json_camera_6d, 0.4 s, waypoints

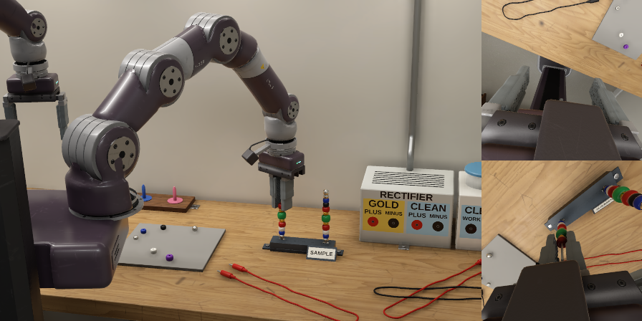R 92 95 1797, 3 94 35, 74 21 -63, 16. L -419 -57 1669, 3 94 34, 100 -2 -2, 94. Base. Camera 823, -3 -94 -34
{"right": {"position": [0.092, 0.095, 1.797], "rotation": [0.667, -0.278, 0.691, 0.744, 0.210, -0.634], "gripper": 0.016}, "left": {"position": [-0.419, -0.057, 1.669], "rotation": [0.014, -0.342, 0.940, 0.999, -0.023, -0.023], "gripper": 0.094}, "base": [0.000, 0.000, 0.000]}

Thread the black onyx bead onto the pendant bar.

{"right": {"position": [0.092, 0.087, 1.795], "rotation": [0.667, -0.278, 0.691, 0.744, 0.210, -0.634], "gripper": 0.031}, "left": {"position": [-0.420, -0.057, 1.669], "rotation": [0.014, -0.343, 0.939, 0.999, -0.024, -0.023], "gripper": 0.094}, "base": [0.000, 0.000, 0.000]}
